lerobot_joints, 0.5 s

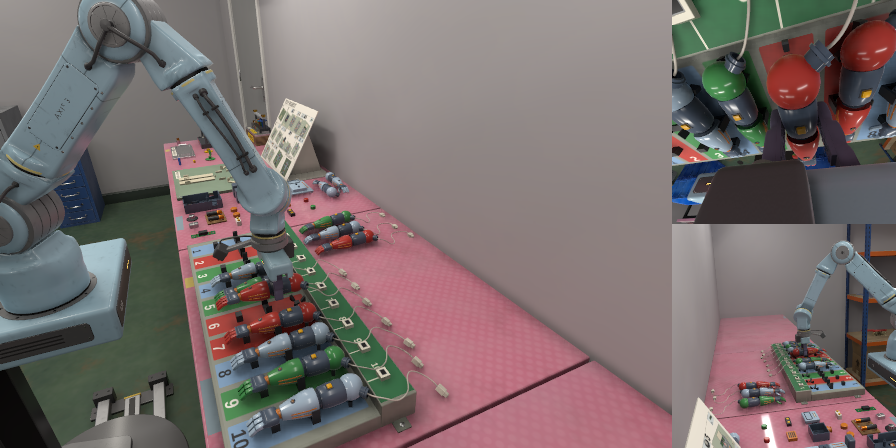R joints 21 38 -1 116 -9 32 -30, 480 -171 49, -2 -1 -100, 2 -100 1, 31. Torso joints 513. Base. Camera 360 -822 492, 33 84 -44, 92 -38 -3
{"j1.pos": 20.8, "j2.pos": 37.6, "j3.pos": -1.1, "j4.pos": 115.9, "j5.pos": -9.4, "j6.pos": 31.9, "j7.pos": -29.7, "grip.pos": 43, "t1.pos": 512.6, "forward.pos": 0.0, "left.pos": 0.0, "turn_left.pos": 0.0}

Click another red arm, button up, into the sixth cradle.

{"j1.pos": 21.6, "j2.pos": 42.2, "j3.pos": -0.3, "j4.pos": 115.9, "j5.pos": -7.7, "j6.pos": 26.7, "j7.pos": -28.7, "grip.pos": 0, "t1.pos": 512.6, "forward.pos": 0.0, "left.pos": 0.0, "turn_left.pos": 0.0}
